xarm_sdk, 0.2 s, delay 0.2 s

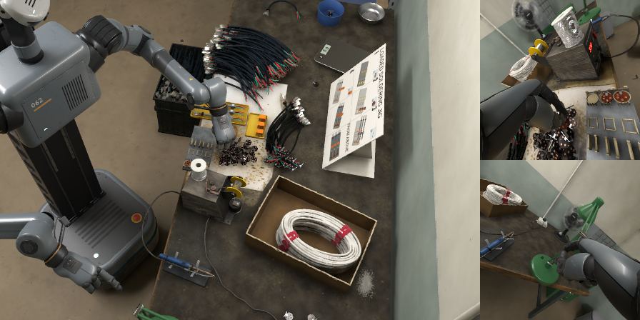R 528 -266 955, 26 5 -96, 94 20 26, 0, tips 35 77 94, 30 110 120, 6 40 64, -13 37 60. L 421 367 821, 0 0 -100, -90 43 1, 0, tips 16 -41 123, 24 -52 124, 6 -44 65, -13 -42 58. Base. Camera 1079 -409 2322, -32 44 -84, 76 64 4
right.set_servo_cartesian([528.2, -265.8, 955.2, 164.7, 0.1, 101.9])
right.set_gripper_position(0)
right.move_thumb(35.5, 77.3, 94.4)
right.move_index(29.6, 110.3, 120.5)
right.move_middle(5.6, 40.3, 64.4)
right.move_ring(-13.0, 37.4, 59.6)
left.set_servo_cartesian([421.1, 367.3, 820.6, 179.7, 0.1, -115.6])
left.set_gripper_position(0)
left.move_thumb(15.7, -41.0, 122.8)
left.move_index(23.9, -52.0, 124.1)
left.move_middle(5.6, -44.5, 65.0)
left.move_ring(-13.5, -42.2, 57.5)
base.move(0.0, 0.0, 0.0)

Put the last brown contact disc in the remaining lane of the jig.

right.set_servo_cartesian([528.5, -265.8, 955.2, 164.6, 0.1, 101.9])
right.move_thumb(35.2, 77.5, 94.8)
right.move_index(29.8, 110.3, 119.9)
right.move_middle(5.6, 40.7, 64.7)
right.move_ring(-12.8, 37.1, 59.6)
left.set_servo_cartesian([416.9, 289.1, 804.9, 179.8, 0.0, -115.7])
left.move_thumb(18.0, -49.1, 120.1)
left.move_index(22.9, -43.9, 121.2)
left.move_middle(5.6, -44.4, 64.4)
left.move_ring(-13.5, -43.2, 56.7)
